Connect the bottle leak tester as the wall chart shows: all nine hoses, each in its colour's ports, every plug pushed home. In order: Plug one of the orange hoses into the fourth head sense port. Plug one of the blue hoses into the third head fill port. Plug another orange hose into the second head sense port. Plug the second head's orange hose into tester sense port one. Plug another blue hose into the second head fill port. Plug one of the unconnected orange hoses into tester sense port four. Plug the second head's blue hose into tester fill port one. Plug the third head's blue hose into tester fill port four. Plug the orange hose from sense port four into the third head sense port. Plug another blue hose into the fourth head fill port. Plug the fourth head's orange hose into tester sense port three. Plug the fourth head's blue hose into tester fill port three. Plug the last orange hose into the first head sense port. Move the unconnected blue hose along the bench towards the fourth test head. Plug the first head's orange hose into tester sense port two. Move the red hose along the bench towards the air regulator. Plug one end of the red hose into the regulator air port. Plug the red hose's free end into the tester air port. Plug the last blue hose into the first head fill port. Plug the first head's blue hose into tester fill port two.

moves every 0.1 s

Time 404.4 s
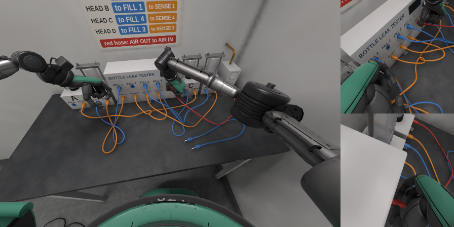C550 R506609373467592522594533506002t518534606i521557608m506545562r490543556l478542551e557556300 L435589333523594473466482408014t517473606i517433607m507456574r490460566l479461560e377534249 E500547

R499500506
Rt503511495i500488493
Rt504513494i500486491
Rt505515492i502484490
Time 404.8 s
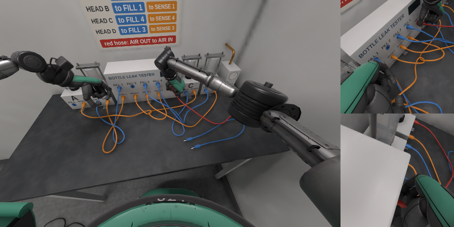C550 R505609374467592522594533506002t516535606i519557608m506545562r490543556l478542551e555555300 L435589333523594474466483408014t517473606i517433607m507456574r490460566l479461560e377534249 E500547

Rt505518490i504483488
Rt506521487i505480485
R500499505t506522487i505479485
R499500507
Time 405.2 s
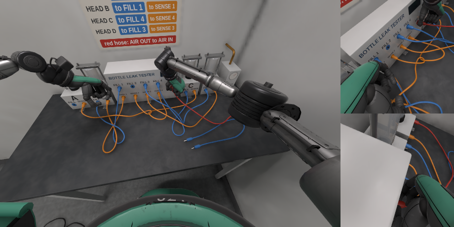C550 R505609374467592522594533506001t516535605i519557607m506545562r490543556l478542551e555555300 L435589333523594474466483408014t517473606i517433607m507456574r490460566l479461560e377534249 E500547

R498499508
R498499510
R497499512t506521487
R496500509t505522486i505478484
